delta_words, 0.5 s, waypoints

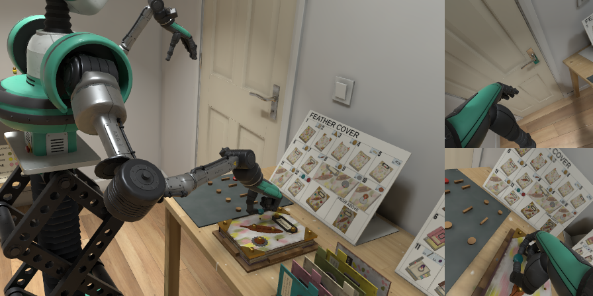R 150 600 989, -2 100 0, 87 2 49, 7, tips 19 31 107, 20 62 109, 7 44 63, -10 43 56, -22 42 51. L -141 268 1569, 0 100 0, -81 0 -58, 96, tips 15 12 123, 21 -106 124, 4 -106 125, -13 -107 122, -28 -104 102. Base. Camera 651, 2 38 93, 100 -7 0

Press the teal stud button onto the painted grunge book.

R right 1 down 6 near 1 tipaway 0 close 7t500516491i501483490m500500500r500500500l501499501 L right 0 tipaway 0 B500500500
